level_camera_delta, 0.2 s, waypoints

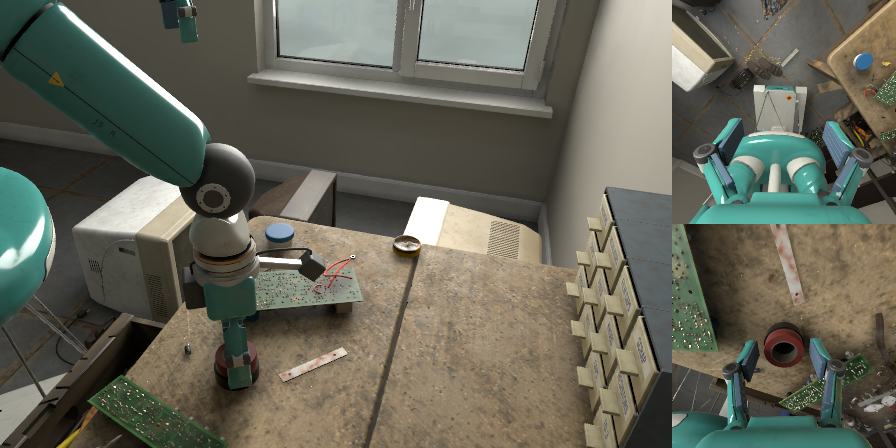R -107 479 461, 1 100 0, 25 0 -97, 65. L -254 222 927, 0 100 0, 49 0 -87, 96. Camera 512, 1 54 84, 100 -2 0

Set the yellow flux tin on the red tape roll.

R500491500
